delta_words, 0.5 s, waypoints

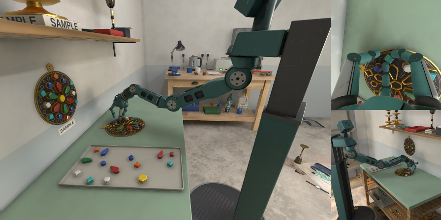R -325 453 919, -31 95 4, 94 31 -11, 30, tips 0 -25 152, 20 12 151, -20 12 152. Base. Camera 478, 0 40 92, 100 0 0

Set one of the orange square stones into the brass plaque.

R left 1 up 20 near 11 ccw 1 open 1t500500500i501500501m499501500 B500500500
